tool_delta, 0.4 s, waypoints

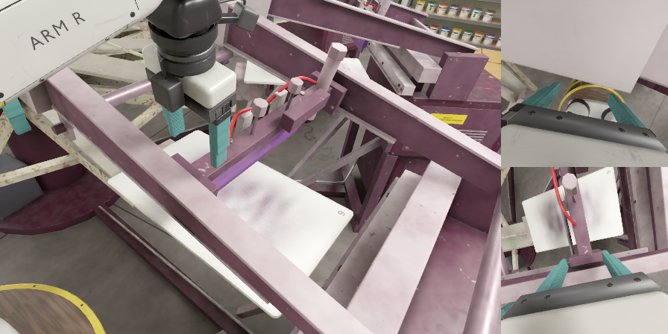R -73 272 378, -4 97 24, 77 18 -61, 78. L -464 319 512, 0 100 0, 83 0 -55, 110. Camera 1642, 2 65 76, 100 -3 0

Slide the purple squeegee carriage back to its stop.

R524506538505505503500
